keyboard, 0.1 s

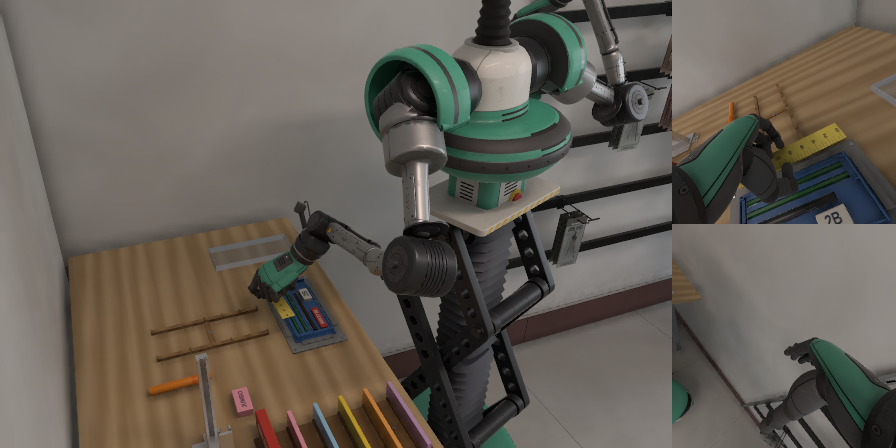R 482 414 1617, 0 100 0, -68 0 73, 96, tips 15 -12 123, 21 106 124, 4 106 125, -13 107 122, -28 104 102. L -136 846 1146, -9 97 22, 92 -1 40, 13, tips 18 -26 107, 18 -65 108, 7 -44 65, -10 -41 58, -22 -41 53. Base. Camera 901, 0 50 87, 100 -1 0

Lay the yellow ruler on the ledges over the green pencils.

L> d11 f8 w1 x13
